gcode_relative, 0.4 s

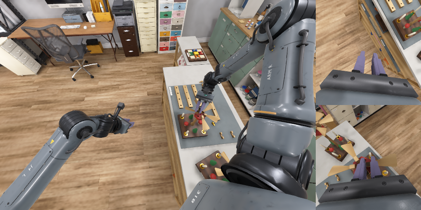R 255 -453 263, -27 67 -69, 93 37 0, 17. L 473 -81 306, 11 -45 -88, -97 -23 -1, 23. Base. Camera 209 -47 866, 37 -35 -86, -69 -72 0

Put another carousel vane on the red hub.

T1 G91 G1 X0.0 Y-0.1 Z-0.5 A0.0 B0.0 C0.0 S31.8
